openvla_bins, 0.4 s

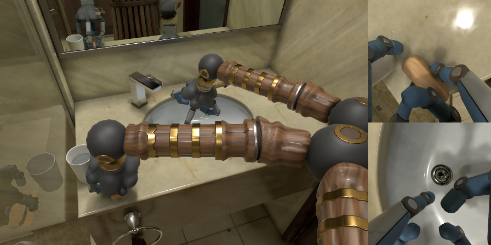R 35 -50 1055, -18 44 88, -35 81 -47, 15, tips 0 0 179, 34 0 132, 0 34 132, -34 0 132. L -194 174 742, -17 49 86, 88 -32 35, 30, tips 0 16 183, 70 0 179, 0 -33 185, 26 0 114. Camera 1472, 2 -72 -70

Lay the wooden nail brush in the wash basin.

129 127 127 128 128 128 20 128 128 128 128 128 128 128 128 128 128 128 128 128 128 127 128 128 128 8 128 118 119 128 128 128 128 123 131 128 128 128
